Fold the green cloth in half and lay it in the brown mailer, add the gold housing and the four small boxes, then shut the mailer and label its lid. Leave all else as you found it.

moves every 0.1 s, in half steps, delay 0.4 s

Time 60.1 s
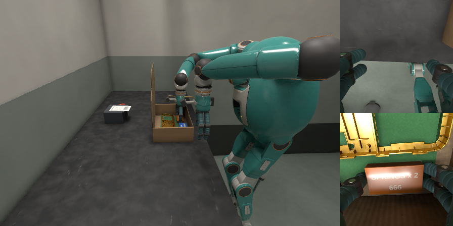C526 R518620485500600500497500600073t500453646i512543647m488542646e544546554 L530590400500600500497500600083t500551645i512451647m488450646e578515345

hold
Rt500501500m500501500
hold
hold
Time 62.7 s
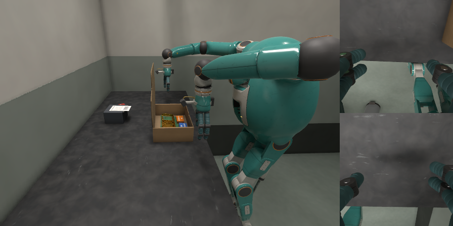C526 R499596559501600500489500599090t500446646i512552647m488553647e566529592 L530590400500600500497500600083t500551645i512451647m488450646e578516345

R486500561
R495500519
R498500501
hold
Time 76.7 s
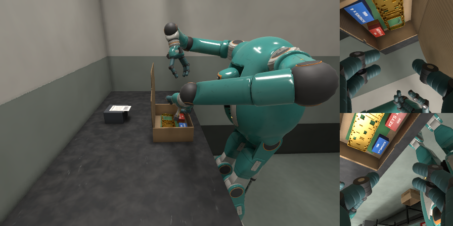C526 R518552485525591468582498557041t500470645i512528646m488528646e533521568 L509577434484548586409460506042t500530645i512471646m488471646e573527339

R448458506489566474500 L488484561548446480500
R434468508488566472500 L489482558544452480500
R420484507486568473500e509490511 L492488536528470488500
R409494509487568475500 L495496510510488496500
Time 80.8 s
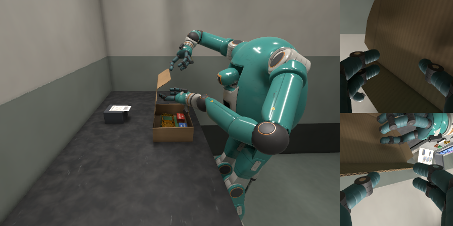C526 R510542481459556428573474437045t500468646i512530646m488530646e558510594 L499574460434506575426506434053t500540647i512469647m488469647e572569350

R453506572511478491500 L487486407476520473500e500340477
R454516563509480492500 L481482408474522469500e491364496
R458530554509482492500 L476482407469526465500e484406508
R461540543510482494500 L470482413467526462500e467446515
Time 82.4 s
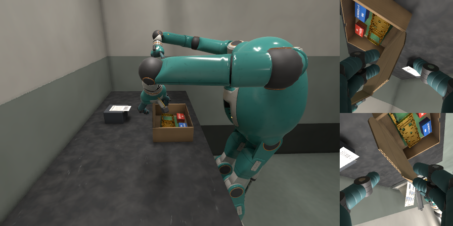C526 R483552519499574433589470466045t500468646i512530646m488530646e550521591 L485570407496574567413530461046t500532646i512469647m488469647e559521347

R497576480500510493500 L498514553500490493500
R499562484498522485500 L500512542502478485500
R503544489497534476500 L502508529504466476500
R505522492496548467500 L505506516505454466500
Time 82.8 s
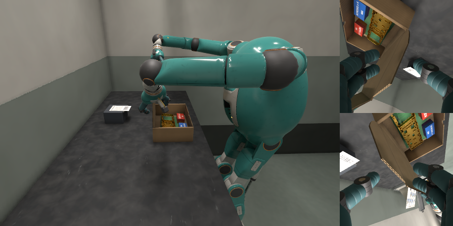C526 R483561517499574433588469465045t500468646i512530646m488530646e550525590 L485572413496574567414531460046t500532646i512469647m488469647e557522349

R507508496497556464500 L509504506505444462500
R511502495497560469500 L513504506503440467500
R516502492499560475500 L517504508500440474500
R519502488501558483500 L519504512498442482500
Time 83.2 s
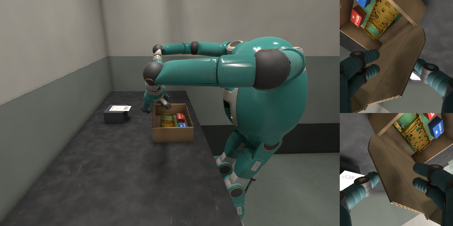C526 R482574513497574433578459452045t500468646i512530646m488530646e549530590 L484575423493574567425541447046t500532646i512469647m488469647e555522350

R519504486504554488500t500501499 L521506515497446488500e520452497
R519506481504550491500 L522508520495450489500t500498500
R520506478505544492500 L520508521495458491500t500498500
R519506477505532497500i500499500m500499500e496472493 L519508523493470497500t500497499
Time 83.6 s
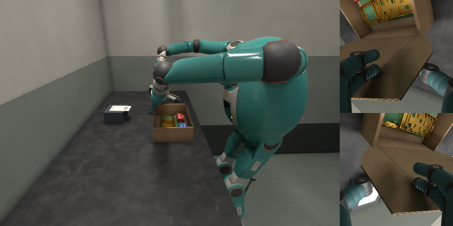C526 R484576512487574434544445429046t500468646i512530646m488531646e554525594 L486575424484575565460555427046t500532646i512469647m488469647e559517348

R518504475504518502500t500506499i500496500m500497500 L520506525495482503500
R521504473501504506500t500510498i500494499m500495499 L520504528497496507500
R523504469501492509500t500512498i500493499m500494499 L522504531499508510500
R524504466499478514500t500510498 L523504533501522516500t500496499
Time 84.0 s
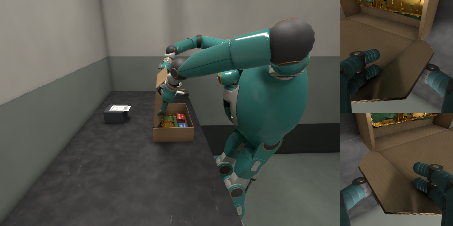C526 R488577509468579447505446416047t500466645i512530646m488531646e557518595 L490577427466579551500554416046t500533646i512469647m488469647e562507349

R524504474499468517500t500507499i500498500m500498500 L522504524500532519500t500502500i500494500m500494500
R517500504500464519500t500499500i500506501m500506501 L514500496500536519500t500512500i500486500m500486500
R507494531498462520500t500488501i500516501m500515501 L507494470500538519500t500515500
R504488545494464518500t500483501i500520501m500519501 L509490457504536518500t500514499
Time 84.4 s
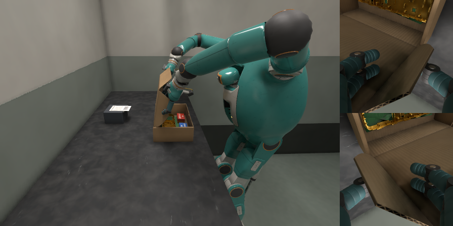C526 R493578504462578451504448415039t500469645i512526646m488526646e556516594 L494578433459578547502552415047t500534645i512469647m488469647e561504350

R508486547491468515500t500484500i500516500m500515500e548520532 L509486454510532517500t500509499i500496499e554546457
R508482547487470513500t500489500m500509500e547534530 L511482453514530515500e553554460
R509476553481468507500t500496500e542536526 L512474448520530509500t500499501e550552467
R504468549476472496500t500501500 L507466451525528499500t500496501e532538480
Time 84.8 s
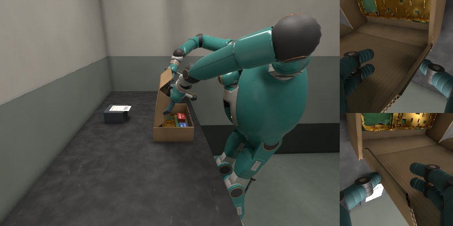C526 R496578504465573441532450420044t500468645i512529646m488529646e561517598 L498577433462573557473550418066t500543646i512459647m488459647e565506347

R492470529474486474500t500502500 L493468469527514476500t500495501e494526499
R476474510478500453500 L475472490526500454500
R466486498482508436500 L465484500522492437500
R460482492486512431500 L461482505519490432500
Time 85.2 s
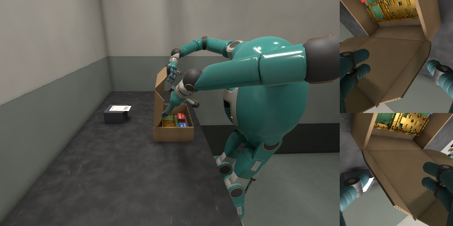C526 R498573515475563426554446436074t500452645i512544646m488544647e571523604 L501573422471563572450554432078t500551645i512456646m488455647e576516338

R461484491486514428500 L462484507518488430500
R464486492486514428500 L462484507518486430500
R464486492486514428500 L462486507518486430500
R467486492489512436500 L466488507516490438500
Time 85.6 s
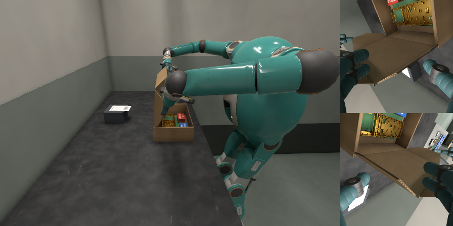C526 R494567519495553415534421449073t500454645i512544646m488544647e564528601 L497567418490553584469579447074t500546646i512455646m488455647e570522340

R481492495495508465500 L480492503510494466500
R496498498499502491500
hold
hold
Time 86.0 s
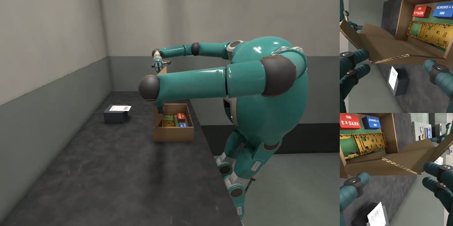C526 R487563516513541410482411457073t500454645i512544646m488544647e551532591 L489563420508541591520588458073t500546646i512455646m488455647e556526349

hold
hold
R498502501 L500502500
L500502500
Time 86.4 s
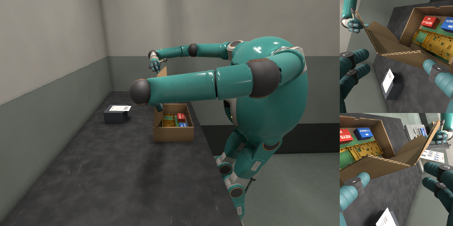C526 R484562516517536408467414460073t500454645i512544646m488544647e547533588 L487561420511536593535586463073t500546646i512455646m488455647e552528353

hold
hold
R513502480499502498500 L507502524499502498500
R528502462499504498500 L514502545501502497500
R530502458497504499500 L520502551502502499500
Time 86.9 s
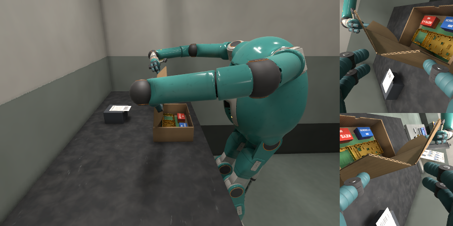C526 R484562516517536408468414460073t500454645i512544646m488544647e547533587 L487562420511536593535586462073t500546646i512455646m488455647e552528353

R527502460495502503500 L521502546504500502500
R530506465495502508500 L526504538504498507500
R534510472497502514500 L531508531505498511500
R544514484497500525500 L540512520502500522500t500498500
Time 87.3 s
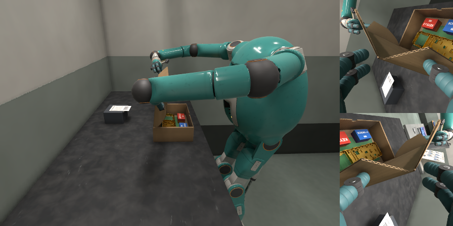C526 R488563511516536408466414461073t500454645i512544646m488544647e549533589 L489562427513536593535586462074t500546646i512455646m488455647e552528353

R552520494498498534500 L551518511501500532500
R556526499499500536500 L554522504501500537500
R556530499500500538500 L553526502501500537500
R553534498500498538500 L550532502500500538500
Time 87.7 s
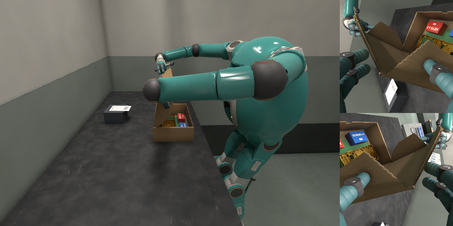C526 R494564504512534407471412463073t500454645i512545646m488544647e553534593 L494563433510534593531588464074t500547646i512455646m488455647e555528350

R548536498500498538500 L550534502500500538500t500497500
R547538499499498536500i500498501 L546536502499500536500
R542540500498498534500 L542538503500500535500
R534540498498498532500 L536538501501500532500
